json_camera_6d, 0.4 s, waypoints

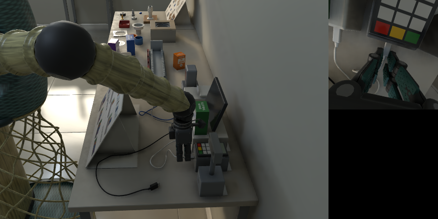R 71 169 1148, 5 81 58, 5 58 -81, 12. Base. Camera 853, 1 -82 -58
{"arm": {"position": [0.071, 0.169, 1.148], "rotation": [0.997, -0.071, 0.009, 0.049, 0.582, -0.812], "gripper": 0.012}, "base": [0.000, 0.000, 0.000]}

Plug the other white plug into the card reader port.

{"arm": {"position": [0.070, 0.167, 1.148], "rotation": [0.997, -0.070, 0.021, 0.058, 0.583, -0.810], "gripper": 0.026}, "base": [0.000, 0.000, 0.000]}
